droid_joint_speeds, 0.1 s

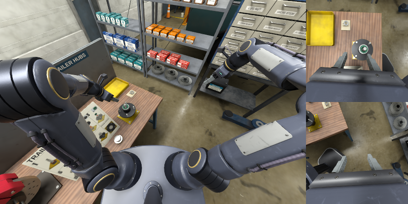R joints 30 15 21 82 -8 68 124, 503 -337 360, 26 25 -93, 69 -72 0, 66. L joints -46 25 -72 114 41 42 95, 451 261 245, 35 -25 -90, -57 -82 1, 61. Torso joints 556. Base. Head 0 55. Camera 45 -1 779, 57 0 -82, 0 -100 0

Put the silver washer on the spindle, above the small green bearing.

[0.00, 0.00, 0.00, 0.00, 0.00, 0.00, 0.00, 0.40, -0.41, -0.05, -0.71, -0.44, -0.45, 0.54, 0.66, 0.45, 0.000, 0.000, 0.000, 0.00, 0.00, 0.00]
